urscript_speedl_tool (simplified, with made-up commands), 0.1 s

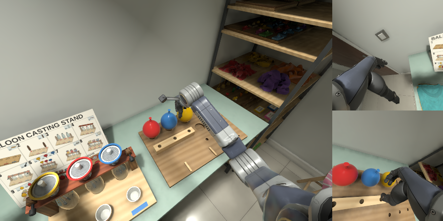R 67 531 521, 0 100 -1, -6 1 100, 32, tips 15 23 124, 24 70 125, 6 70 125, -10 40 66, -21 39 60. L -693 303 -45, 1 100 0, 87 0 -49, 96, tips 15 12 123, 21 -106 124, 4 -106 125, -13 -107 122, -28 -104 102. Base. Camera 1547, 0 70 71, 100 0 0

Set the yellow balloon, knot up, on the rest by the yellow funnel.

right: speedl(in_tool([-0.110, 0.209, 0.008, -0.03, 0.00, 0.08]), a=5)
right: rq_move(170)
right: set_thumb([0.000, 0.000, 0.000])
right: set_index([0.000, 0.000, 0.000])
right: set_middle([0.000, 0.000, 0.000])
right: set_ring([0.000, 0.000, 0.000])
right: set_little([0.000, 0.000, 0.000])
left: speedl(in_tool([0.000, 0.000, 0.000, 0.00, 0.00, 0.00]), a=5)
left: rq_move(0)
left: set_thumb([0.000, 0.000, 0.000])
left: set_index([0.000, 0.000, 0.000])
left: set_middle([0.000, 0.000, 0.000])
left: set_ring([0.000, 0.000, 0.000])
left: set_little([0.000, 0.000, 0.000])
set_base([0.000, 0.000, 0.00])
